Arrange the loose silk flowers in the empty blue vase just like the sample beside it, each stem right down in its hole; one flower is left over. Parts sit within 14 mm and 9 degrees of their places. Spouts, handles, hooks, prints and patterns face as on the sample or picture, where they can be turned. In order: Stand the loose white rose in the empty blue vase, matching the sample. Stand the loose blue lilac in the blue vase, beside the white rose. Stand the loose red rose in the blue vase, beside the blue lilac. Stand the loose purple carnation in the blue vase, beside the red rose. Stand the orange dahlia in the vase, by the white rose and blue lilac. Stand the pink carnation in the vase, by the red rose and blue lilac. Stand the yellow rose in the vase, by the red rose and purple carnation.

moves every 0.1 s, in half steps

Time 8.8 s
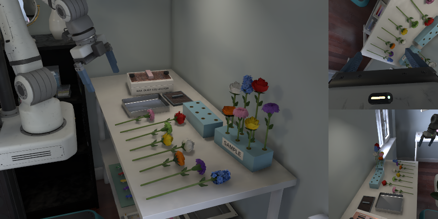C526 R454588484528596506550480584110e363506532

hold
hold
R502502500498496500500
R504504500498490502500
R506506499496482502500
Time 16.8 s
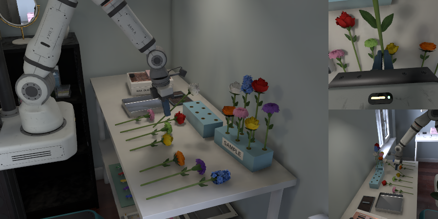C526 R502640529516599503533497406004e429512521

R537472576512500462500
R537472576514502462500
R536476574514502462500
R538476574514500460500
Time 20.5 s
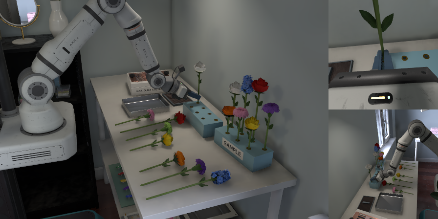C526 R539646584582550528533500406004e451533548

R500512500
R500504500
hold
hold
R500502500500500500519
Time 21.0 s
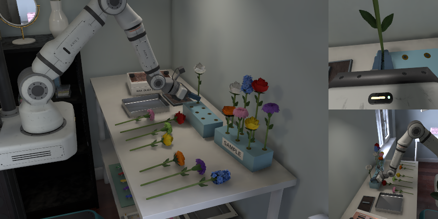C526 R539647584582550529533500406004e452534549

hold
hold
hold
hold
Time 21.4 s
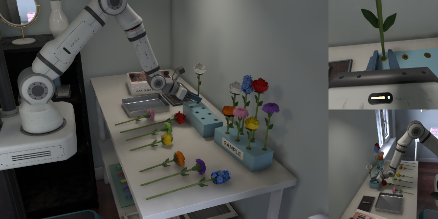C526 R539647584582550529533500406023e452534549

hold
R492498497
R479494492500498502500
R465492476498500504500
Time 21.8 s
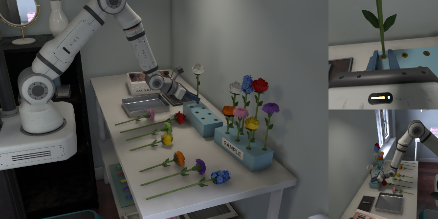C526 R537647583581550529533500406023e452533549

R456490448497502508500
R451492423492504517500
R455494402487504526500
R460496390483506532500
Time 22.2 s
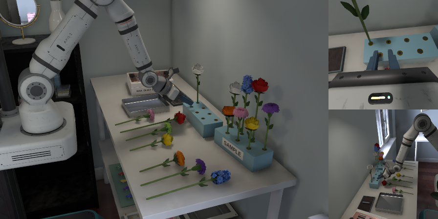C526 R527645567575562523531498405023e446525541

R467500385482506536500
R471500386480506536500
R476502388480506536500
R476502388480504538500
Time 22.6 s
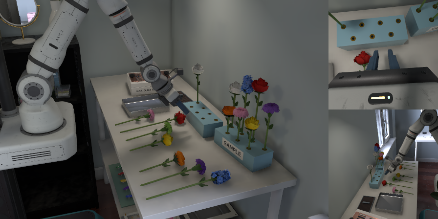C526 R521645544557581511528493404023e440518529

R478502388482502538500
R479502386484502540500
R479504382488500540500
R481506379490498541500
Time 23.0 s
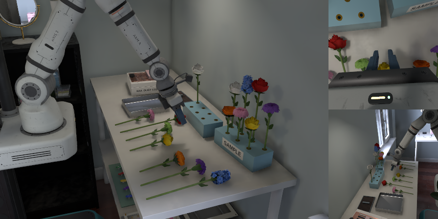C526 R516646522534594503530492405023e439517520

R479506380492498541500
R481504381492500539500
R481504379494500539500
R481506379494500539500
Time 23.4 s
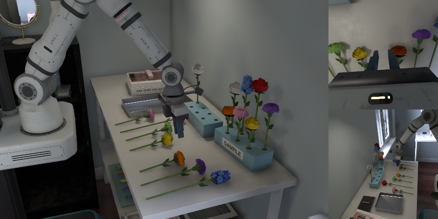C526 R512647498507600500532498405023e443520509

R481506379492500539500
R481506379490500537500
R481506379488500538500
R481510377488500538500
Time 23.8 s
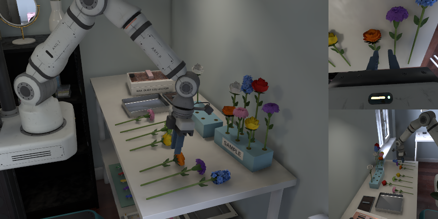C526 R508648474481598494533501405023e450527499

R481510379488500538500
R481510385489500531500
R485510399490500521500
R487512421491500513500
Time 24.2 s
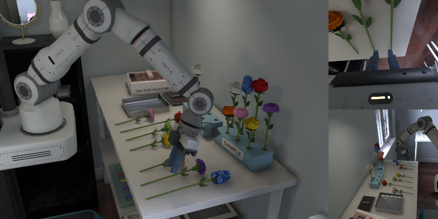C526 R504650452463592489532501405023e457537489

R492512445
R495510468496498502500
hold
hold
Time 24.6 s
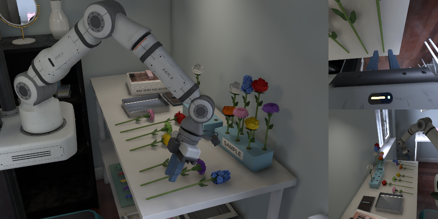C526 R503651447461591487533500406023e459540485

hold
hold
R500514500
R500532500
R500554500
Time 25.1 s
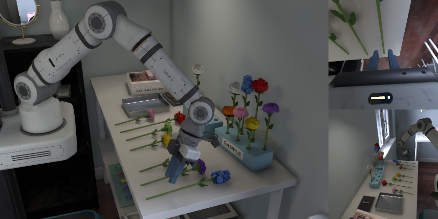C526 R503654447461591486533500406023e460541484

R500564500
R498558500
R500540500
R500518500
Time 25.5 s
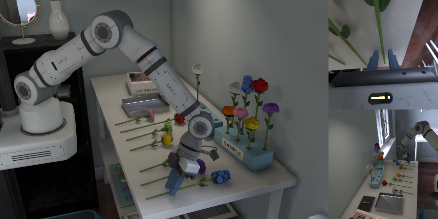C526 R503664447461591486533500406023e464547483

R500506500
hold
hold
R500500500500500500477
hold
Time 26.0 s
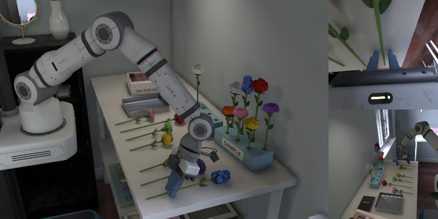C526 R503666447461591486533500406023e464548483

hold
hold
hold
hold
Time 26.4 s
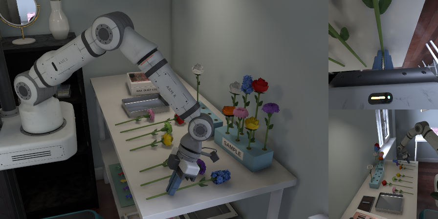C526 R503666447461591486533500406004e464548483

R500492502
R499480506502500500500
R500464518504500498500
R500450538503500494500
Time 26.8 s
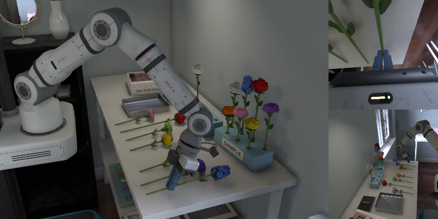C526 R503661449462592488533501406004e462545484

R503442564504500485500
R503444586504500477500
R507450600505498469500
R510456606504498463500
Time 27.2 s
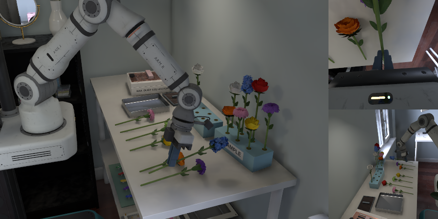C526 R504651466478597489534497406004e454532493

R514460607504498461500
R516464607504500461500
R518468607506500461500
R518472607506500461500
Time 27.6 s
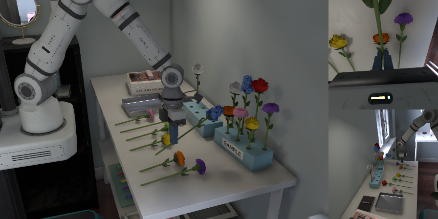C526 R507645485501600491533491406004e442519505

R519474605506500461500
R521474602508500461500
R525476598510500461500
R525476596512502460500
